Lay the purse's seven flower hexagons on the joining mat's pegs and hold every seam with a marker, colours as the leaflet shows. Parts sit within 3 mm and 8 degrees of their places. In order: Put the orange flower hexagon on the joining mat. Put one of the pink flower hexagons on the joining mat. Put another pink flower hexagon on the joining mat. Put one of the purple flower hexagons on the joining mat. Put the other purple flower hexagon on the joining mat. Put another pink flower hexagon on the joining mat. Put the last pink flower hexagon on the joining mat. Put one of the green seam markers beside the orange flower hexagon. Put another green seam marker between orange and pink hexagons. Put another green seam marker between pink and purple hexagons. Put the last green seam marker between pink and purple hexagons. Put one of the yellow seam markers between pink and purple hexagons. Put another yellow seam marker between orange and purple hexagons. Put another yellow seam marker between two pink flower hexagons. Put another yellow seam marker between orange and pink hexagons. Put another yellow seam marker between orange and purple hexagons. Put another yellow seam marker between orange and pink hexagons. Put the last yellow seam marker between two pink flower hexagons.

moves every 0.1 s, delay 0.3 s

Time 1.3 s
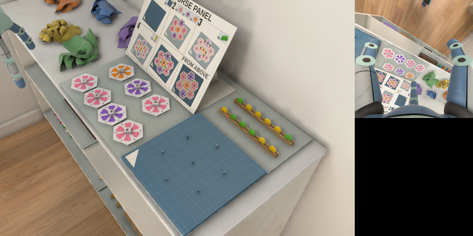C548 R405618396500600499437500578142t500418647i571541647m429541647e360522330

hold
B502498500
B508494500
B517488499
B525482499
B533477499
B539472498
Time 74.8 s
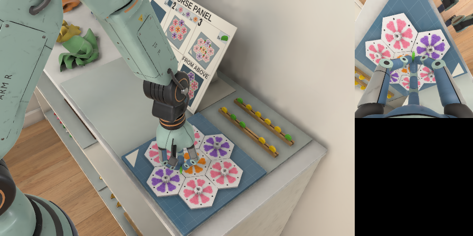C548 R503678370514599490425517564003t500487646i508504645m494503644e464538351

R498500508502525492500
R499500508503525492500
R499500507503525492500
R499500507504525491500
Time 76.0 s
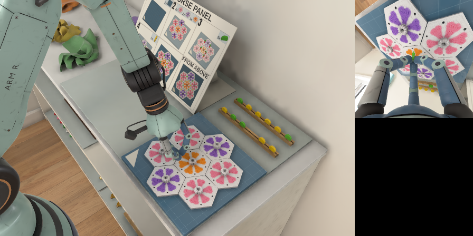C548 R502678379534592479528511595003t500487646i508504645m494503645e459541362

R498501508508522489500
R498505507508521490500
R499509505507518491500
R500512503504510495500m501499499
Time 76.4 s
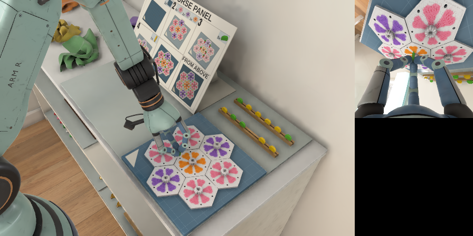C548 R502678382541588476560494580003t500487646i508504645m494503645e458543366

R500512501501503498500
R500507500
R500503500500500500500
hold
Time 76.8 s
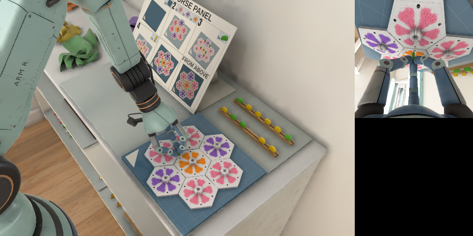C548 R502682383545586474572483568003t500487646i508504645m494502644e459547371

hold
R500501500501500499500
R499502501502499498500
R499503501
R500504500
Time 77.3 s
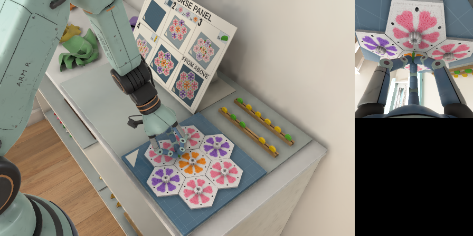C548 R502683383545585474572483567003t500487646i508504645m494502644e459548372

R501505500
R500505500
hold
hold
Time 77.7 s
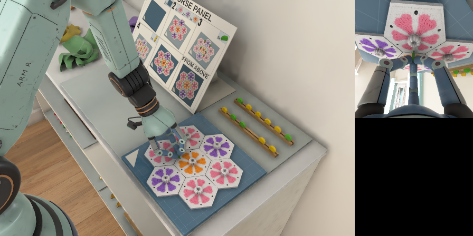C548 R502685383546585475571481568003t500487646i508504645m494502644e460549373

hold
Rt500503499i497496497
Rt500501500i499499499
Rt500499500i501501500m499501500
Rt500497500i503502500m497502500
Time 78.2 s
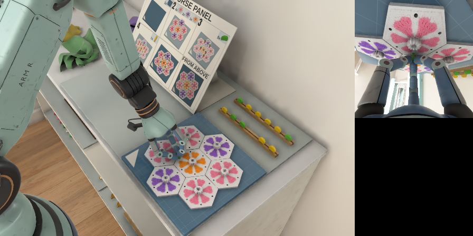C548 R502686383546585475571481568003t500487646i508504645m494502644e460550373

Rt500496500i503501500m496502500
hold
Rt500499500i504502501m495503501
Rm495504502
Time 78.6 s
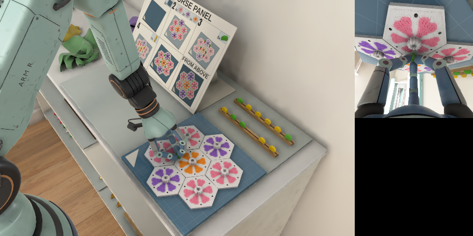C548 R502686383546585475571481568008t500484646i510506645m492504644e460550373

R500499500i503502501
R500491500t500499501i502502501
R502483502499498501500m498501501
R509484508496489505500
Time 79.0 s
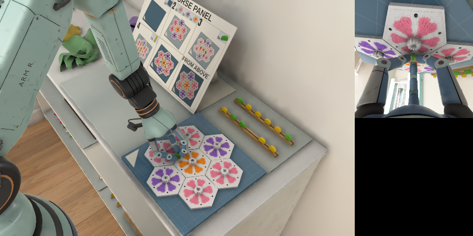C548 R502686383546585475571481568016t500483646i514507646m487507646e460550373

R518490514493481510500
R522495518492477513500
R523498519492474513500m500501500
R522500519493474512500
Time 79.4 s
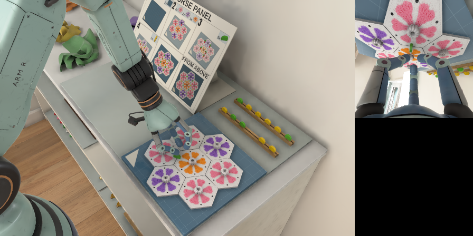C548 R506680387543587477561490579019t500482647i515509646m485508647e460546369

R522500518493474512500
R522500518494473512500
R522499519495472511500
R522500519496472511500
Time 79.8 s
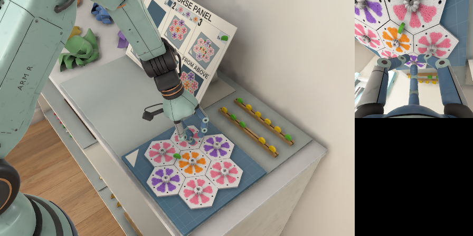C548 R515679395533593482526509596019t500482647i515509646m485509647e465549368

R523500519497472511500
R523500518497472510500
R523500519498471510500
R522500518499471509500
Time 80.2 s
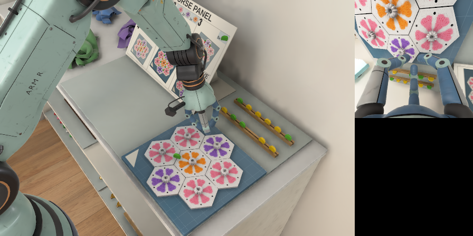C548 R525679404523597487483517597019t500482647i515509646m485509647e471554369

R522500519500471509500
R522500518500471508500
R522500518501471508500
R523502519502471508500
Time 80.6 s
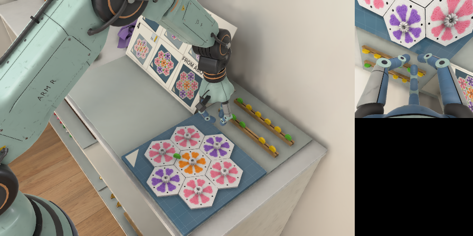C548 R534679412512599493442513580019t500482647i515509646m485509647e478562370

R522506518503472507500
R516511513503479505500
R510514508502487503500
R504509503
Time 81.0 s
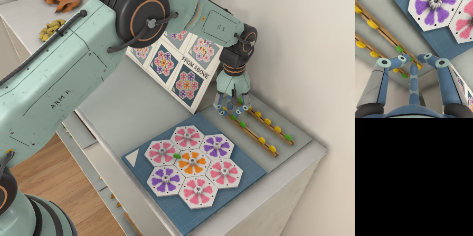C548 R544681421502600498413502548019t500482647i515509646m485509647e485575372

R501503501
R500500500
hold
R500501500500499500500
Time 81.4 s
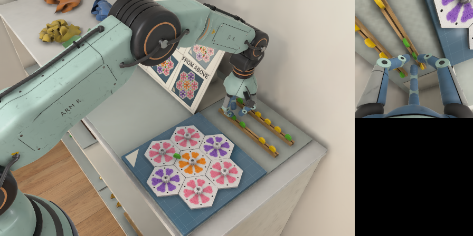C548 R546684423499600500408499538019t500482647i515509646m485509647e488582373

R500505500500498500500
R500510500500498500500
R500511500
R500509501
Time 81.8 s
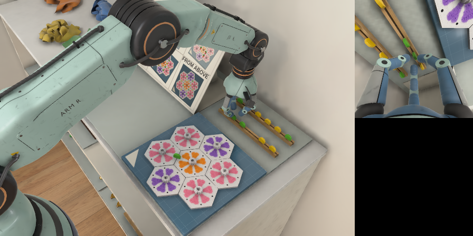C548 R546685423499600500407499537019t500482647i515509646m485509647e488582373

R500505501
hold
hold
Rt500506500i496498500m504497500
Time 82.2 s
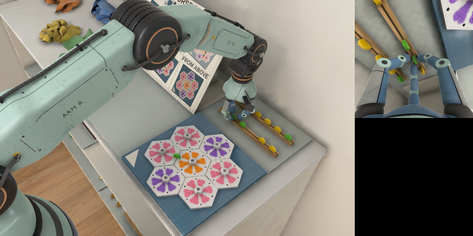C548 R546689423499600500407499536019t500482647i515509646m485509647e489585374

hold
Rt500506500i496497500m504497500
Rt500506500i496497500m505497500
Rt500506500i500499500
Rt500502498i496498498m503499498
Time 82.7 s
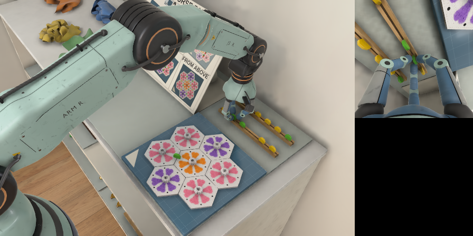C548 R546689423499600500407499536011t500488647i512507647m488507647e489585374

Rt500504497i491495495m506497496
Ri490494494m506498496
R500498500t500505498i490494495
R500491500i492495496m505500498
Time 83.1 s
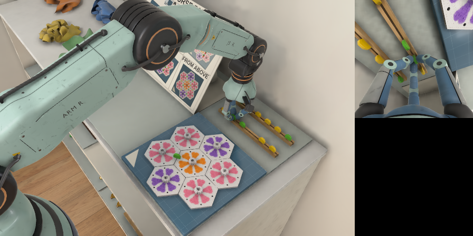C548 R546689423499600500407499536006t500491646i512507647m491504646e489585374

R499482498
R493476488500503500500i492494496
R486477476499506501500
R480485465499509502500
